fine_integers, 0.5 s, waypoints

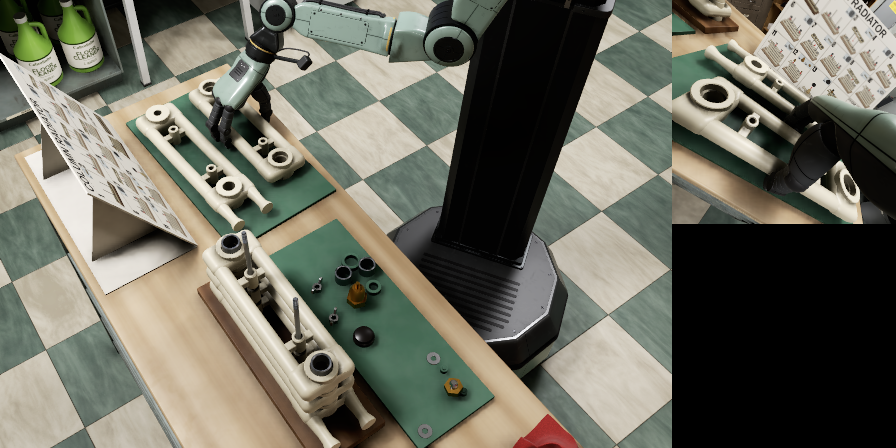R 276 -524 27, 0 0 -100, 87 -50 0, 82, tips 19 6 149, 31 107 150, 8 107 150, -14 49 73. Base. Camera 1227 77 1126, -56 -23 -79, -38 93 0
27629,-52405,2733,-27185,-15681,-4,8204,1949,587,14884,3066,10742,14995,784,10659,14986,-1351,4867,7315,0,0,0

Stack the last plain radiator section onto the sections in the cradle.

27659,-52424,5098,-27187,-15690,13,6755,2180,4724,14311,2964,8607,14915,724,8619,14679,-1354,5053,6820,4,1,-1
